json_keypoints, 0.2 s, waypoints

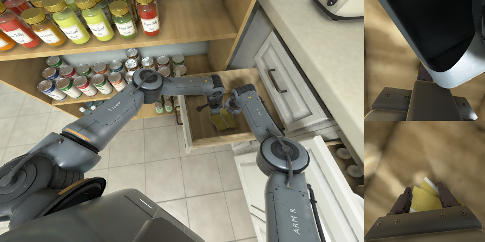R 677 -58 473, 29 -5 -96, -19 -98 0, 65. L 604 27 468, 14 -18 -97, -79 -62 0, 0. Base. Head 31 69. Camera 208 29 1185, 31 19 -93, 52 -85 0
{"right": {"points": [642.3, -51.3, 587.6, 684.7, -15.9, 472.9, 668.9, -99.2, 472.7]}, "left": {"points": [587.8, 49.3, 584.4, 596.6, 20.9, 467.7, 612.4, 33.3, 467.6]}, "base": [0.0, 0.0, 0.000], "head": [0.548, 1.201]}

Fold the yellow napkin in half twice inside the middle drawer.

{"right": {"points": [641.6, -51.8, 579.7, 683.9, -16.4, 465.0, 668.0, -99.7, 464.7]}, "left": {"points": [586.0, 49.2, 581.4, 594.3, 20.5, 464.8, 610.4, 33.1, 464.6]}, "base": [-0.1, 0.0, 0.000]}
